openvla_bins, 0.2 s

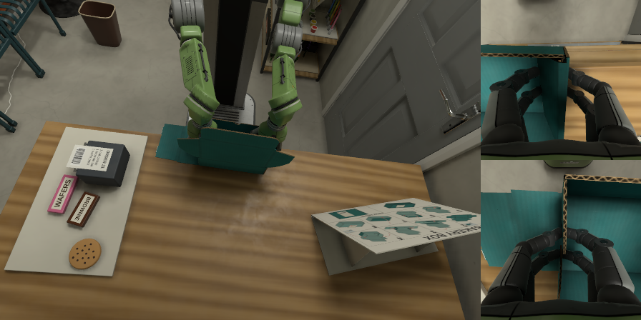R -135 -64 896, -13 35 93, 99 8 10, 0, tips 19 -2 144, 18 12 144, -18 6 139, -18 -8 139. L 92 -49 922, -13 43 89, 99 16 7, 37, tips 18 12 147, 18 -40 147, -18 -40 147, -18 13 147. Base. Camera 1637, 13 -43 -89

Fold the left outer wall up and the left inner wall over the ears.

128 128 128 128 128 128 0 128 128 128 128 128 128 128 128 128 128 128 128 128 128 128 128 128 128 40 128 119 124 128 141 126 128 140 125 128 119 123 128 128 128
